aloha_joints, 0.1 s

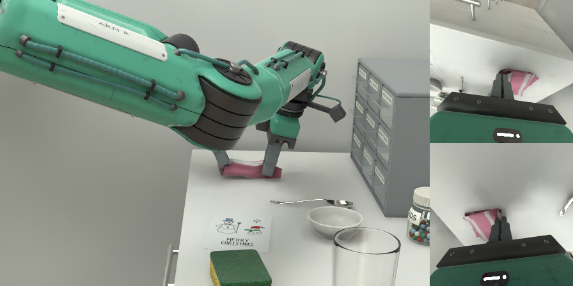R joints 64 27 -61 57 77 -85 -113, 746 -221 24, -2 27 -96, -69 -70 -18, 3. L joints 82 1 -102 66 -101 51 -152, 688 -158 39, 27 -34 -90, 68 73 -7, 3. Torso joints 625. Camera -222 -1051 440, 68 68 -28, 71 -70 2
[1.426, 0.009, -1.781, 1.146, -1.764, 0.887, -2.657, 0.02, 1.120, 0.468, -1.072, 1.003, 1.340, -1.485, -1.966, 0.03, 0.625]

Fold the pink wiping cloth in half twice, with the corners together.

[1.433, 0.011, -1.784, 1.153, -1.771, 0.889, -2.650, 0.04, 1.124, 0.465, -1.072, 1.001, 1.340, -1.489, -1.965, 0.00, 0.625]
